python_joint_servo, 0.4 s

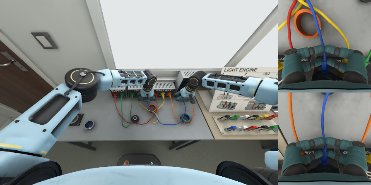R joints 96 55 -121 93 90 -61 -53, 494 -308 34, 5 0 -100, -1 100 0, 0, tips 18 -8 109, 19 9 109, -19 12 108, -19 -12 108. L joints 86 -4 -113 60 98 -68 -25, 496 -53 31, 1 0 -100, -3 100 0, 0, tips 19 7 106, 19 -7 106, -19 -10 107, -19 12 107. Torso joints 680. Base. Head 0 52. Camera 126 -2 594, 62 0 -79, 0 -100 0
right.servo_j([1.668, 0.961, -2.120, 1.622, 1.575, -1.056, -0.933])
right.gripper.move(0.000)
right.move_thumb(0.018, -0.008, 0.109)
right.move_index(0.019, 0.009, 0.109)
right.move_middle(-0.019, 0.012, 0.108)
right.move_ring(-0.019, -0.012, 0.108)
left.servo_j([1.502, -0.073, -1.969, 1.046, 1.703, -1.187, -0.431])
left.gripper.move(0.000)
left.move_thumb(0.019, 0.007, 0.106)
left.move_index(0.019, -0.007, 0.106)
left.move_middle(-0.019, -0.010, 0.107)
left.move_ring(-0.019, 0.012, 0.107)
torso.move(0.680)
base.move(0.000, 0.000, 0.000)
head.move(-0.002, 0.906)

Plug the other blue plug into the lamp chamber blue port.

right.servo_j([1.667, 0.956, -2.117, 1.613, 1.580, -1.058, -0.938])
right.gripper.move(0.011)
right.move_thumb(0.018, -0.016, 0.109)
right.move_index(0.019, 0.016, 0.109)
right.move_middle(-0.019, 0.016, 0.108)
right.move_ring(-0.019, -0.017, 0.108)
left.servo_j([1.499, -0.076, -1.965, 1.032, 1.707, -1.193, -0.443])
left.move_thumb(0.019, -0.005, 0.096)
left.move_index(0.019, 0.011, 0.089)
left.move_middle(-0.019, 0.009, 0.089)
left.move_ring(-0.019, -0.008, 0.089)
head.move(-0.004, 0.906)
